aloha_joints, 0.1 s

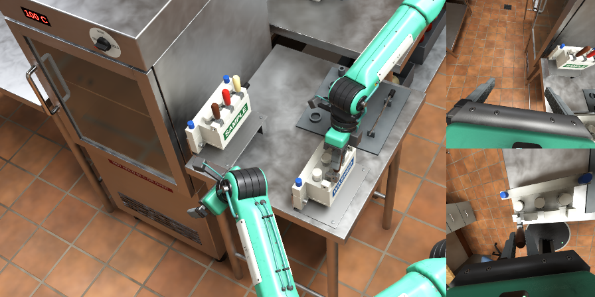R joints 120 6 -106 100 -59 60 -104, 463 136 1059, -4 25 -97, 14 -96 -25, 20. L joints 116 75 -93 110 80 -75 36, 611 443 1166, 64 0 -77, 0 -100 0, 110. Torso joints 601. Camera -56 895 2398, 47 -37 -80, -75 -64 -15
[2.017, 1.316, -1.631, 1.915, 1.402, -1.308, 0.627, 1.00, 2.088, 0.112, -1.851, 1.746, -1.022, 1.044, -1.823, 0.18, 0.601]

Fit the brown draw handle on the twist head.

[2.017, 1.316, -1.631, 1.915, 1.402, -1.308, 0.627, 1.00, 2.080, 0.115, -1.857, 1.743, -1.029, 1.042, -1.830, 0.00, 0.601]
